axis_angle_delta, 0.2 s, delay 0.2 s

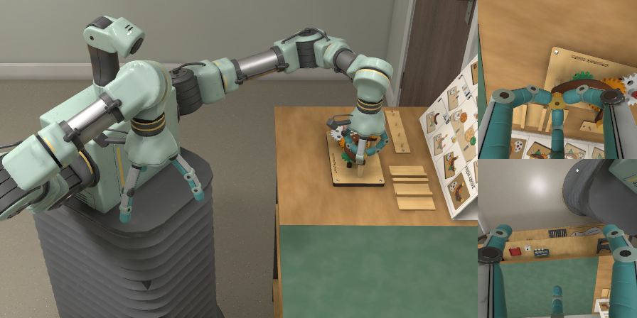R 334 -189 311, 0 0 -100, 0 100 0, 142, tips 0 -82 147, 71 41 147, -71 41 147. L 475 403 78, -1 0 -100, -98 19 1, 19, tips 0 18 132, 15 -8 132, -15 -8 131. Base. Camera 1037 -872 1163, -47 63 -63, 81 59 -1

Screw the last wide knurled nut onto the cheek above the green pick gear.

right position: -0.1 0.1 0.0; rotation: 0.42 -0.90 -0.06 0.1
left position: 0.1 0.0 -0.3; rotation: -0.06 -0.64 0.76 0.8; gripper: 0.4; thumb: 0.0 -0.5 -0.3; index: -0.8 0.5 -0.5; middle: 0.6 0.3 -0.3
base: 0.0 0.0 0.0
